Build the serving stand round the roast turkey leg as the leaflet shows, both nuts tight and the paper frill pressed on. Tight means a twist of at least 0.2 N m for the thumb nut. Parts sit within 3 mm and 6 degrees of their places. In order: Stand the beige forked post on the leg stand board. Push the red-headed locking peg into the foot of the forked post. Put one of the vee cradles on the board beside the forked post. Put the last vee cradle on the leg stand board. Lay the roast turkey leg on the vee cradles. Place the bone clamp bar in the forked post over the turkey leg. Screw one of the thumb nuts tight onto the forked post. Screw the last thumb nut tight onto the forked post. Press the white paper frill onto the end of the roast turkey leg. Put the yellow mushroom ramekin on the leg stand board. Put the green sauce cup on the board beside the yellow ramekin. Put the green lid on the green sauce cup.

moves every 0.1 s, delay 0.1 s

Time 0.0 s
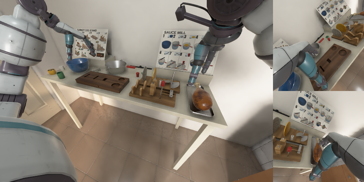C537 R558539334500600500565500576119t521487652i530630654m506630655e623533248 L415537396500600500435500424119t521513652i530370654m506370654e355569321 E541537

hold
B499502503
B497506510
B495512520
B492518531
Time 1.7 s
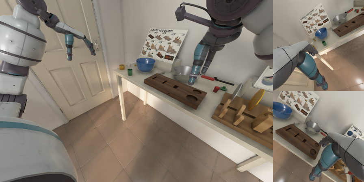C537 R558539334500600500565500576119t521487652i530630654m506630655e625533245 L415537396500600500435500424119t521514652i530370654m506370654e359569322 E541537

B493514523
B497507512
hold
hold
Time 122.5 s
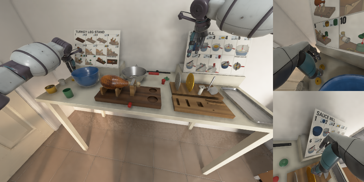C537 R589536405501600499577499564059t521504653i521612655m509554593e630506293 L363584434500600500571500430037t521471653i534413654m509413654e369546301 E500536

L500519501501500500500
L500515500
L500508500
L500503500
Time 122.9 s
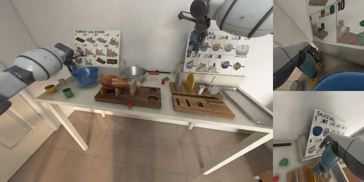C537 R589536405501600499577499564059t521504653i521612655m509554593e630506293 L363591434500600500571500430037t521471653i534413654m509413654e369550300 E500536

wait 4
Lt500498500i500501500m500501500
Lt500494500i500504500m500505500
Lt500491500i500507500m500508500
Lt500489500i500510500m500510500
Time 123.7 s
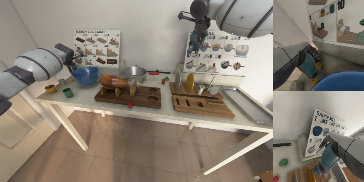C537 R589536405501600499577499564059t521504653i521612655m509554593e630506293 L363591434500600500571500430034t521470653i534414654m509415654e369550301 E500536

Lt500495500i500506500m500504500
Lt500495500i500504500m500504500
Lt500498499i500499500m500501500
Lt500493498i500502499m500503499
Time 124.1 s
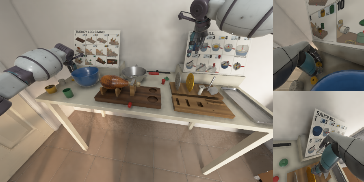C537 R589536405501600499577499564059t521504653i521612655m509554593e630506293 L363591434500600501571500430020t521463654i534423654m509422655e369550301 E500536

Lt501489497i499504499m500505498
L499498500t501488497i499505499
L500493500i499505499m500506498
L500477500e500487503
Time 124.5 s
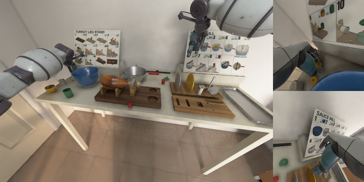C537 R589536405501600499577499564059t521504653i521612655m509554593e630506293 L363591434500600500571500430017t522461653i534423654m509423654e369550300 E500536

L500455500e501477504
L502437499e503470505
L505432497e505469506
L515437493e504473504
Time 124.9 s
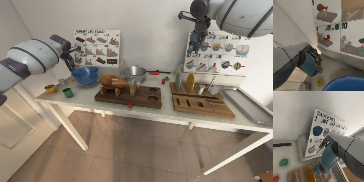C537 R589536405501600499577499564059t521504653i521612655m509554593e630506293 L363576434500600501571500430017t522461653i533423654m509423654e369543301 E500536

L530448486499499500500e501480500
L545462479499498500500e498488498
L555476475499498501500e497495497
L560487473499498500500e498499498
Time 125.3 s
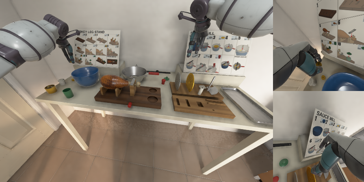C537 R589536405501600499577499564059t521504653i521612655m509554593e630506293 L374555429500600501572500431017t522461653i533423654m509424654e369534302 E500536

L562495472499498500500
L562499471499497499500
L563501471
L563502472498498500500e511504508
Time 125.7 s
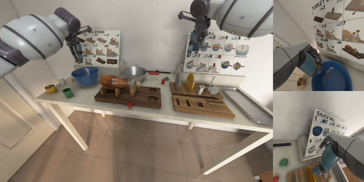C537 R589536405501600499577499564059t521504653i521612655m509554593e630506293 L398551418500600502574502433017t522461653i533423654m509424654e369535301 E500536

L563502472498498500500e514500511
L563502472499497500500e514491511
L563502471499497499500e513477509
L563501471e513462507
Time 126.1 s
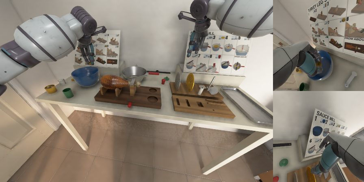C537 R589536405501600499577499564059t521504653i521612655m509554593e630506293 L423551406499600502576502435017t522461653i534423654m509424654e373535304 E500536

L563500471498498499500e516451506
Re500502501 L563502470498498499500e522448507
L563501471499497499500e528445507
L563501472e534442506
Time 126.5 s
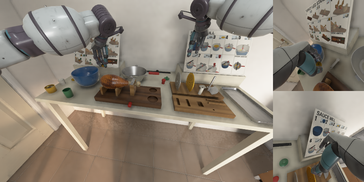C537 R589535405501600499577499564059t521504653i521612655m509554593e630506293 L447551395500600501578501438017t522461653i534423654m509424654e379518307 E500536

L562501471499497500500e537449506
L562499471e542455507
L562500471499498499500e544467509
L559503473499498499500e544481512
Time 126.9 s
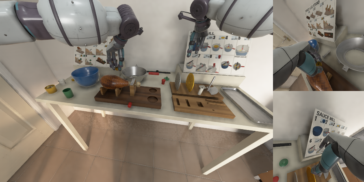C537 R589536405501600499577499564059t521504653i521612655m509554593e630506293 L472552383499600502580502441017t522461653i534423654m509424654e394498310 E500536

L554506475499498499500e542491513
L540509482499498500500e533490508
L520510491e519489502
L505508498e507492499
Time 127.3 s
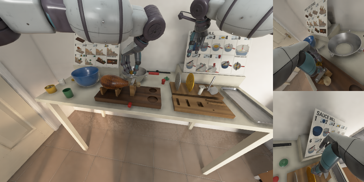C537 R589536405501600499577499564059t521504653i521612655m509554593e630506293 L493554373500600501582501443017t522461653i534423654m509424654e410491314 E500536

L498506500e500498499
Lt499489497
hold
L501500500
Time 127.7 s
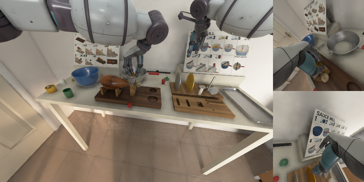C537 R589536405501600499577499564059t521504653i521612655m509554593e630506293 L495557373500600501582501443017t522461653i534423654m509424654e412490314 E500536

Lt500491498
L500500500t500493498i500504499m499504498
hold
hold
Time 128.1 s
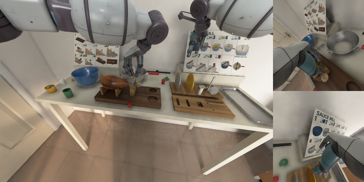C537 R589536405501600499577499564059t521504653i521612655m509554593e630506293 L495557373500600501582501443017t521461653i534423654m509424654e412490314 E500536

Li499503499
hold
hold
L501502499503500500500
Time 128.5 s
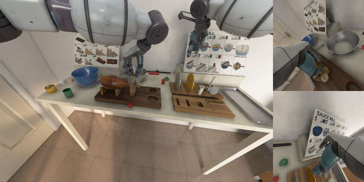C537 R589536405501600499577499564059t521504653i521612655m509554593e630506293 L495557373500600501582501443017t521461653i534423654m508424654e412490314 E500536

L501504499505500501500
L501507499504500501500
L500507500
L500506500
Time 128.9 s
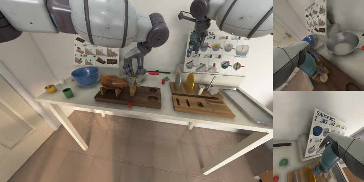C537 R589536405501600499577499564059t521504653i521612655m509554593e630506293 L495558373499600506582504443017t521461653i534423654m508424654e412490314 E500536

L500504500
L500503500
L500503500
L500502500
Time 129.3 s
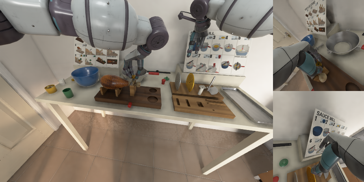C537 R589536405501600499577499564059t521504653i521612655m509554593e630506293 L495560373499600506582504443017t521461653i534423654m508424654e412491314 E500536

hold
hold
L500500500501508500500
L500500499501518500500e482498493
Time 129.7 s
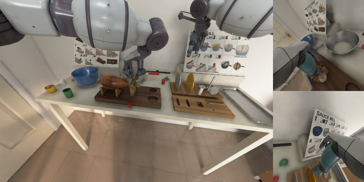C537 R589536405501600499577499564059t521504653i521612655m509554593e630506293 L495561373499600506582504443017t521461653i534423654m508424654e412491314 E500536

L499500499500533500500
L498500499500545500500e452505482
L497501500500552499500t500491498i499505499
L498500500500553499500t500490498e441518477
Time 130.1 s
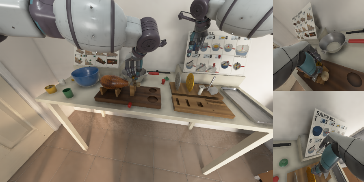C537 R589536405501600499577499564059t521504653i521612655m509554593e630506293 L495561373500600506553504415016t522461653i534423654m508424654e400492310 E500536

L498500501500552499500i499506498m500504498
L498500501500550498500t499490497e453521478
L498500501500546498500e463515480
L499500501500542498500
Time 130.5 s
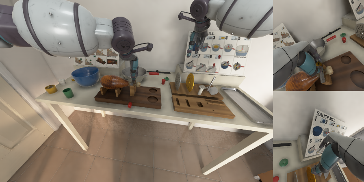C537 R589536405501600499577499564059t521504653i521612655m509554593e630506293 L495561373503600503485503401015t522460653i534424654m508425653e380499302 E500536

L499500502500539498500
L499500503500537498500e485524497
L499500503500537498500
L501499502500536498500
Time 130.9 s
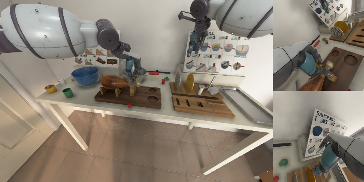C537 R589536405501600499577499564059t521504653i521612655m509554593e630506293 L494561373505600501435504424015t522460653i534424654m508425653e372506299 E500536

L501500502499531499500
L501500502499525499500e507519510
L501499501499516499500
L501499501499509499500
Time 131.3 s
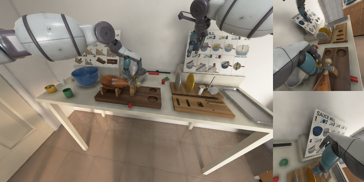C537 R589535405501600499577499564059t521504653i521612655m509554593e630506293 L494561373505600498409504458015t522460653i534424654m508425653e373515302 E500536

Lt498491497m501504499
L500500500500501500500
hold
hold
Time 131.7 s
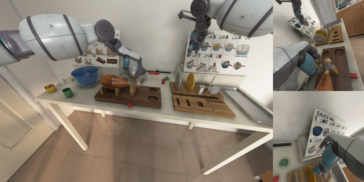C537 R589535405501600499577499564059t521504653i521612655m509554593e630506293 L495560373506600497406504466015t522460653i534424654m509424654e374516303 E500536

L500500500500501500500
L499500499500508500500
L498500499500517500500
L498500500500529500500e517516515
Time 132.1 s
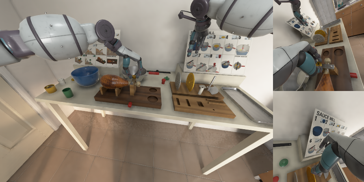C537 R589535405501600499577499564059t521504653i521612655m509554593e630506293 L494560373505600498405504469016t521460653i534424654m509424654e374517303 E500536

L499500502499540500500
L501500502499548500500e543515529
L502501502499552501500
L502500502500554501500e560505531
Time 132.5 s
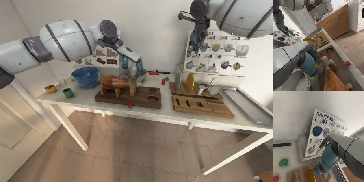C537 R589536406502600499577499564059t521504653i521612655m509554593e630506293 L494561373504600495402505518015t521460653i534424654m509424654e384526311 E500536

L502500501500555501500
L502500501500555502500e565496524
L503500501500555503500e565484519
L504500500500549503500e555461510
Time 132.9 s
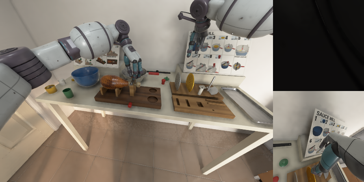C537 R589536405501600499577499564059t521504653i521612655m509554593e630506293 L494561374501600495441505580015t521460653i534424654m509424654e407527322 E500536

Re500500500 L504500500500540503500e545441501
L501500500501533502500e541432495
L500500500501530502500e540436490
L500500500501527502500e535450489
